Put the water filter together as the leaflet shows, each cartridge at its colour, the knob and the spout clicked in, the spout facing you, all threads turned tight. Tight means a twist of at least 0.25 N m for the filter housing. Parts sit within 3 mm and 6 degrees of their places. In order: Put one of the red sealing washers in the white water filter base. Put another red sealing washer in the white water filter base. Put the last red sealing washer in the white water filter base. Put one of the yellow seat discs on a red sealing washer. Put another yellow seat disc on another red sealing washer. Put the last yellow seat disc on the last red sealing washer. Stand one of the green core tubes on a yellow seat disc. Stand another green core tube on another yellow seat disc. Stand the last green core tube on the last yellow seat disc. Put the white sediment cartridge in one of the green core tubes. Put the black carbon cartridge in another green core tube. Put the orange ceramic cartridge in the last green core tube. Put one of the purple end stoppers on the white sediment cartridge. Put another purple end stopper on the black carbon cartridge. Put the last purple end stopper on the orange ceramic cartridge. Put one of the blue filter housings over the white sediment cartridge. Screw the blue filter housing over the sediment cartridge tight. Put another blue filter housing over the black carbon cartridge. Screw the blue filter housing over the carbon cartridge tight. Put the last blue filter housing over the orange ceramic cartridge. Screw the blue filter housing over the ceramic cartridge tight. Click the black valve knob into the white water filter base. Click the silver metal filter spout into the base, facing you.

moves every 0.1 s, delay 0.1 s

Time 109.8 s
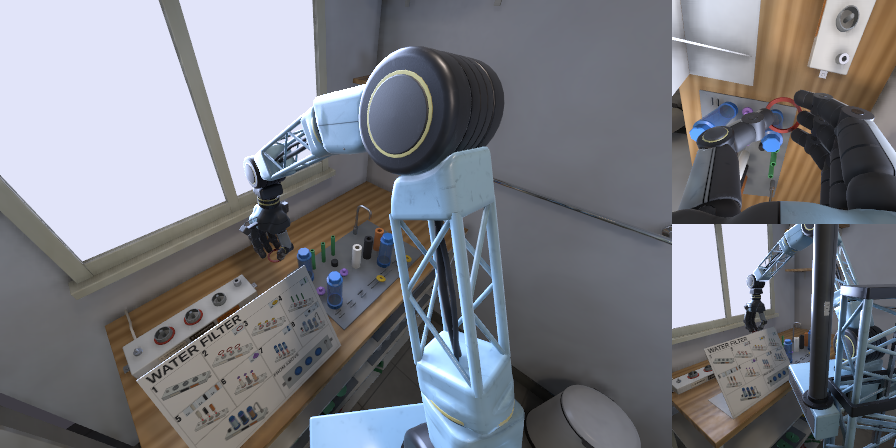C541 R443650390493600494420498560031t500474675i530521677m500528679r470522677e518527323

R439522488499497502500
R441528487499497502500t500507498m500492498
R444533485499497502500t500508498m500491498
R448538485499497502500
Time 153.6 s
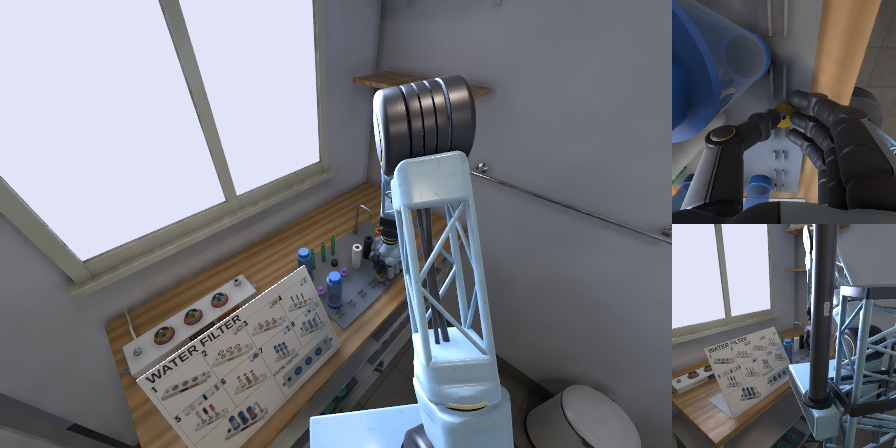C541 R544693404499600501566502425011t500484675i530515677m500518678r470516677e525533335

R500485500t500503499i500499500
R500493500r500499500
hold
R500500500
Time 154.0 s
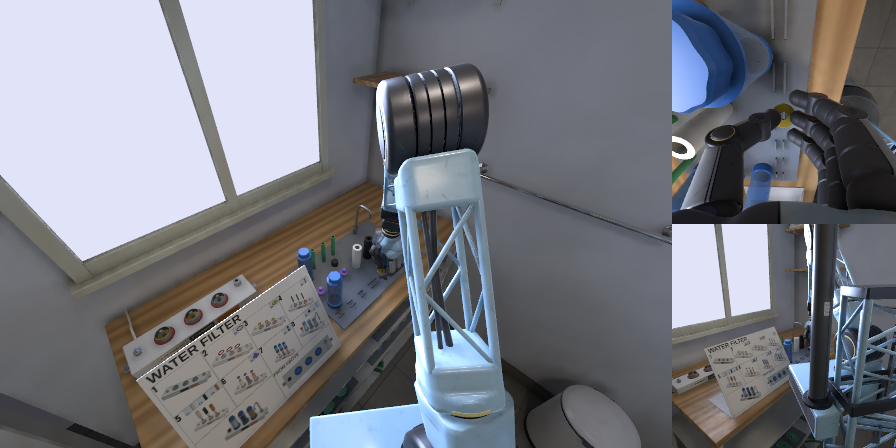C541 R544687405499600502566502425011t500484675i530515677m500519678r470516677e525530330

Rt500503499
R498497500
R493492500500498500500
R483482500501495499500t500503499m500496499
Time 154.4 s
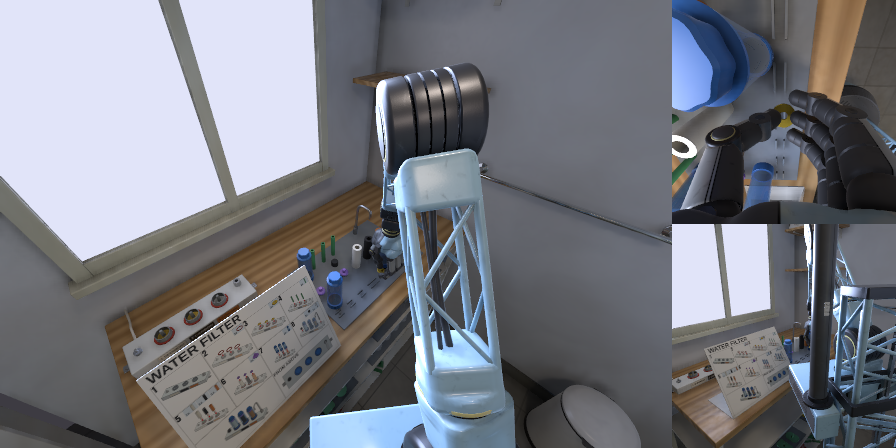C541 R543685404499600501567502426011t500484675i530515677m500519678r470515677e525530329

R473472500501492499500t500504499
R462463500502490498500i500499500r500499500
R455458500502488498500
R448456499502485497500t500504498m500495498r500499499
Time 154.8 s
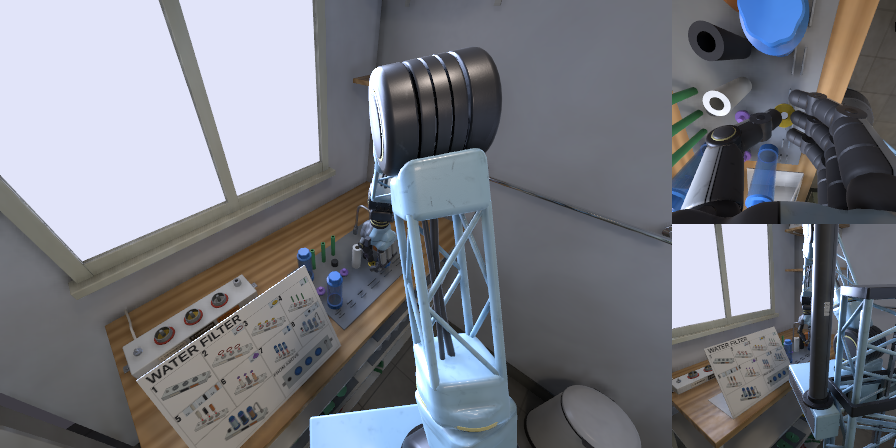C541 R529672405501600504576502436011t500485675i530514677m500519679r470515677e521524318

R444458498502484497500t500505498i500499499m500494498r500499499
R441464497502483498500t500506497i500499499r500498499
R438471496503482498500r500499500
R436478494503481498500
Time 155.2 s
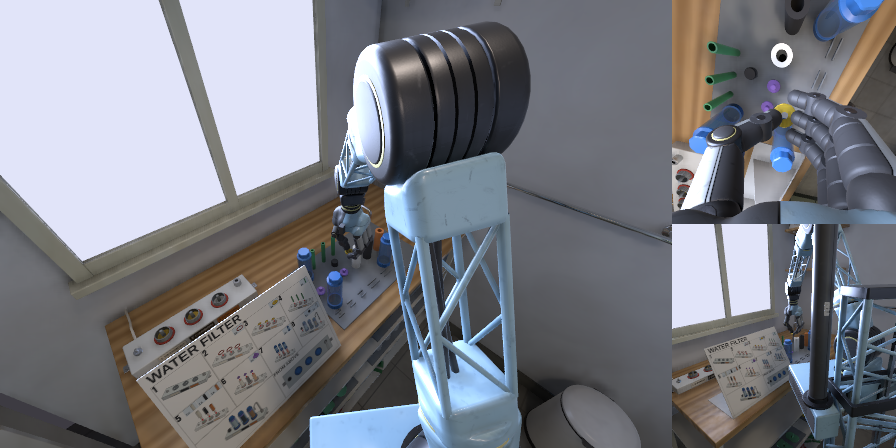C541 R505656404503600508590501456011t500486674i530513676m500520679r470513676e516520306

R433485491503480498500t500505498
R432490490504480499500
R432495488504480499500
R432498486504480499500
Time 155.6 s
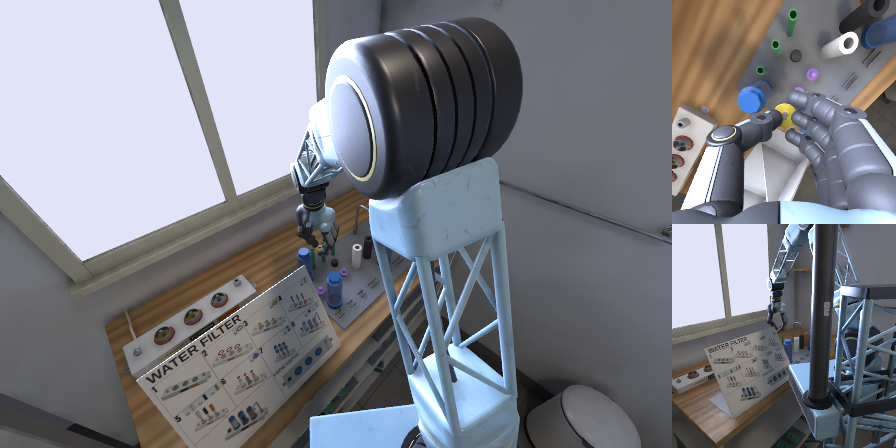C541 R481652401503599513598500479011t500486674i530513676m500520679r470513677e512519302

R432501484504480499500
R433503483505480500500
R434504481505480501500
R435508479504480501500
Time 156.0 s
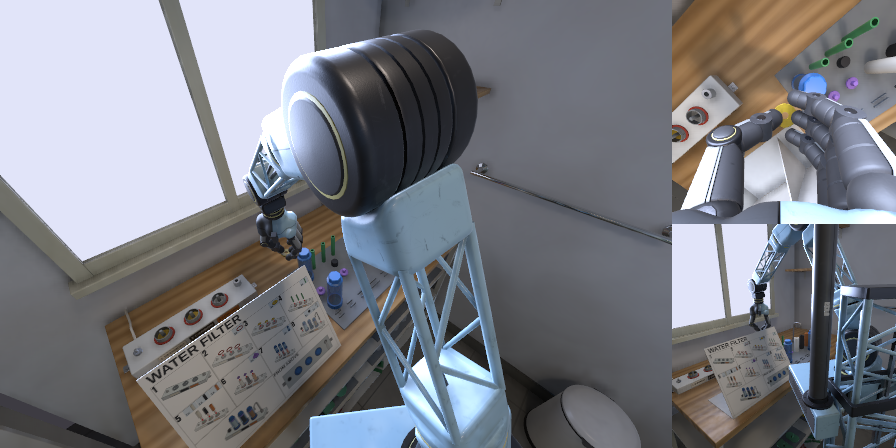C541 R450653395500598521599498511011t500486674i530513676m500520679r470513677e502521299

R436512479504480501500
R438519478504481501500
R441525477504481502500e477512504
R444530476504482502500e475514505
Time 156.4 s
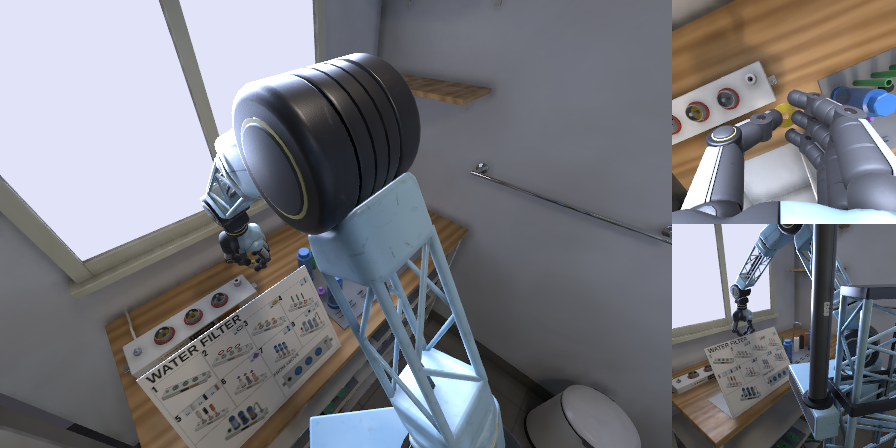C541 R427658387494597525594497534011t500486674i530513676m500520679r470513677e495524299

R447535476504483502500e472516505
R453536477504485502500e472517505
R462535481503488502500e474517505
R474528487502491502500
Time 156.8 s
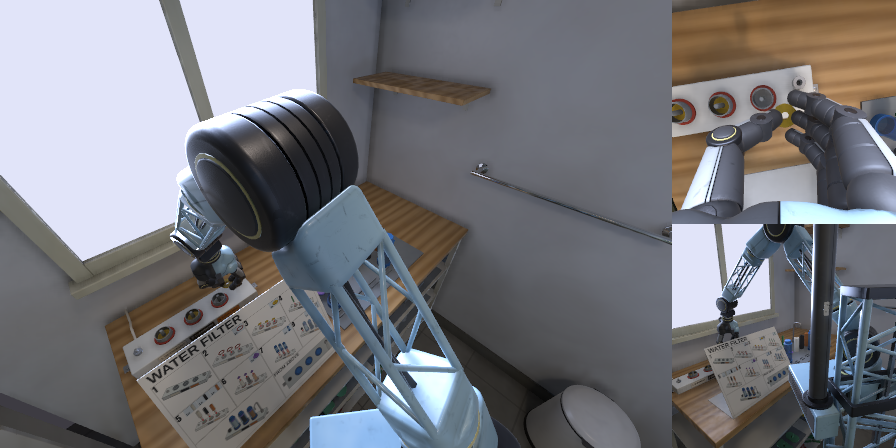C541 R406672378487595527584496554011t500486674i530513676m500520679r470513677e484531301

R485520493501494502500
R493511497
R499505499
R500501499500500500500
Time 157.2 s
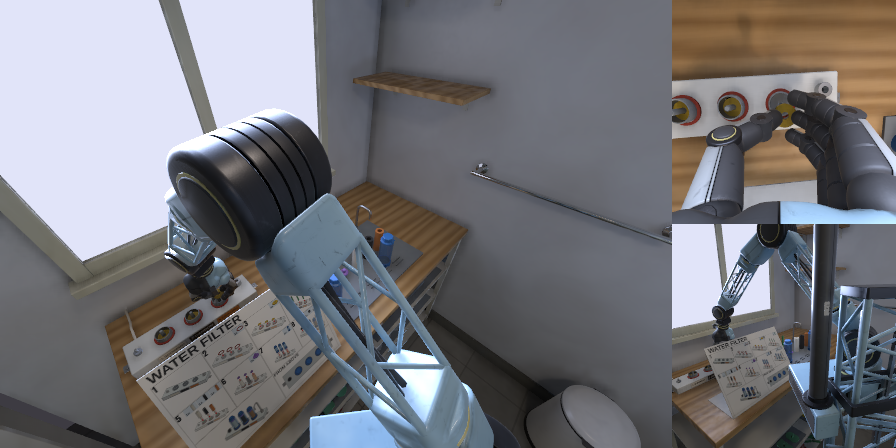C541 R400679375483595528580497560011t500486674i530513676m500520679r470513677e477536303

hold
hold
R495503504500500499500
R490507507500500497500
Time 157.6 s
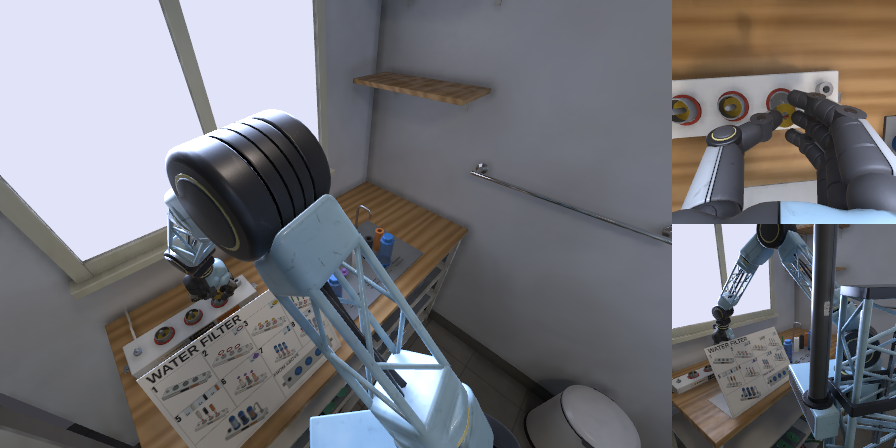C541 R399680376484595528580496560011t500486674i530513676m500520679r470513677e476536303

R490508506
R495507503
R499505501
R500507501
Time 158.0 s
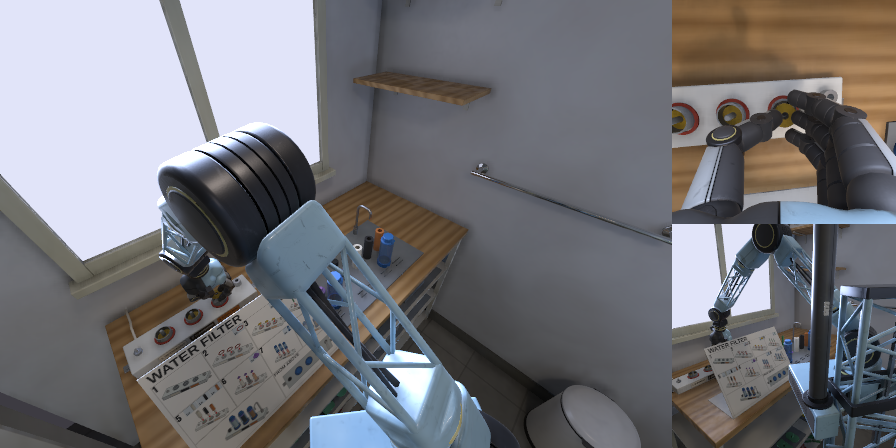C541 R396682377486595528580494560011t500486674i530513676m500520679r470513677e473539304

R500507500
R501504500
R501502500
R500503500
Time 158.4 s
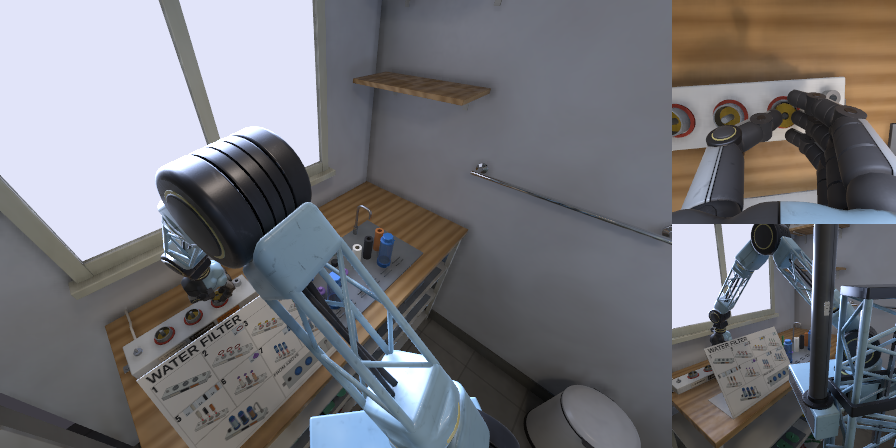C541 R396685378486595528580494560011t500486674i530513676m500520679r470513677e472541305

hold
hold
hold
Rt500503499i500501501m500494498r500501500
Rt500496500i500506501m500499498r500506500
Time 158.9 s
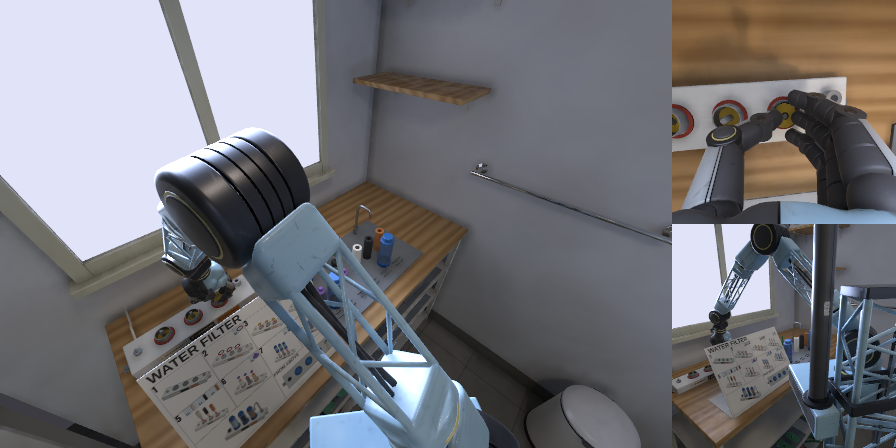C541 R396685378486595528580494560011t500486674i530513676m500520679r470513677e471541305

Rt500489502i500511502m500504499r500511502
Rt500486501i500512501m500506499r500512501
Rt500489502r500508501
hold
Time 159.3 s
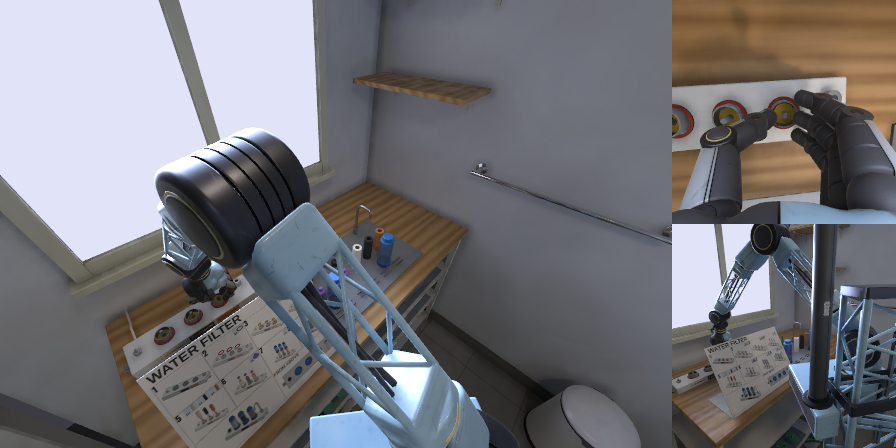C541 R396685378486595528580494560024t500476675i530523678m500524678r470524678e472541305

hold
hold
R502498501t500499500
R504493503500500499500
R509487510499498499500
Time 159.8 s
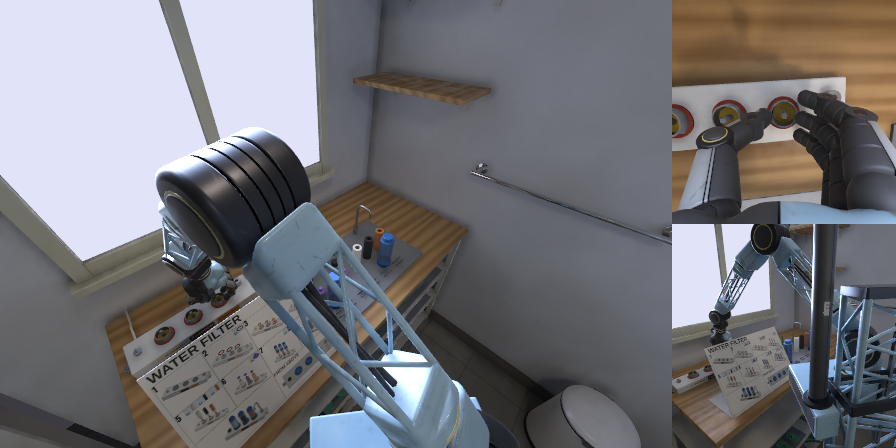C541 R397685378486595528580494560030t500472676i530526678m500526678r470526678e472541305

R516480519499496498500
R527476530498494498500
R535473538497493497500
R543475545497491497500
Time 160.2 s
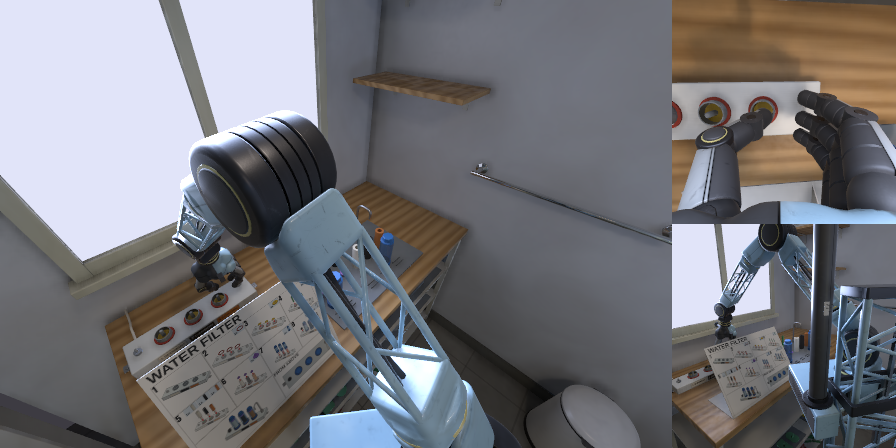C541 R405677386487596525576493565031t500472676i530526678m500526678r470526678e479538309

R547478547497490496500
R550482545497490496500
R552486544497490495500
R555491543497490495500
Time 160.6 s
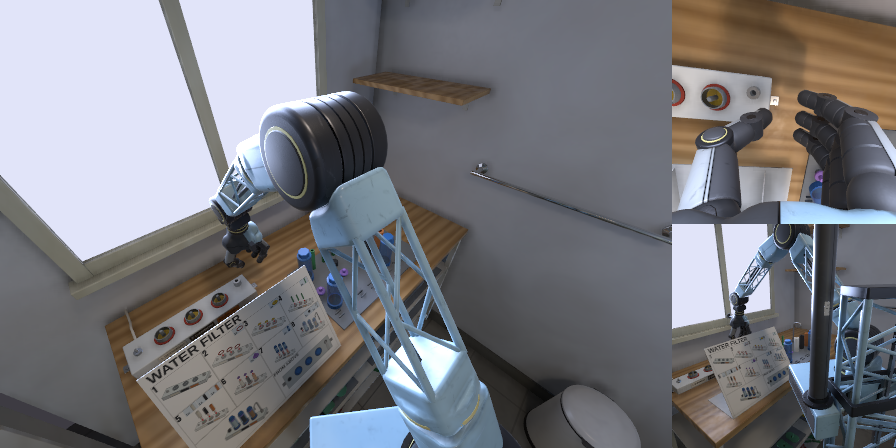C541 R427668406490598519564492576031t500472676i530526678m500526678r470526678e497535322

R557495541498490495500
R558497538498490495500
R560499536498489495500e530503522
R561500533498489495500e531503520
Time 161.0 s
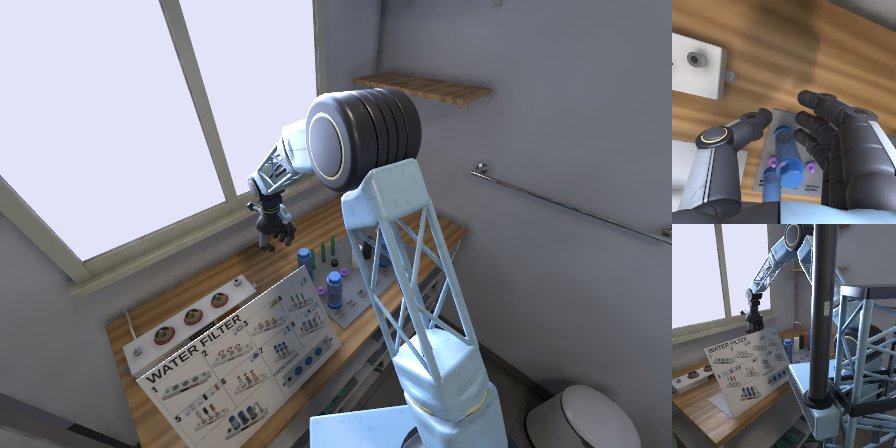C541 R451666422494599515551490585031t500472676i530526678m500526678r470526678e509535331

R563500531499490495500
R563499528499490495500
R564500525499490494500
R561501522499490495500
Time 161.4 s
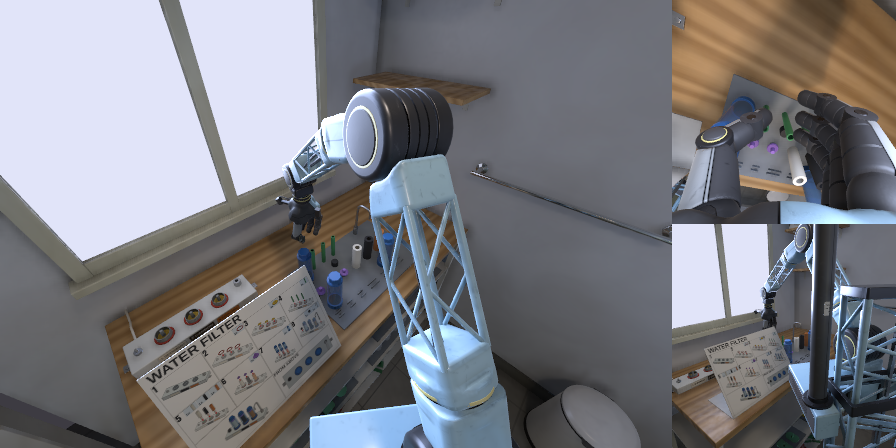C541 R477666433499599512537489592031t500472676i530526678m500526678r470526678e520536337

R553503517500492496500
R541505512500494496500
R527506507500496497500
R514505504
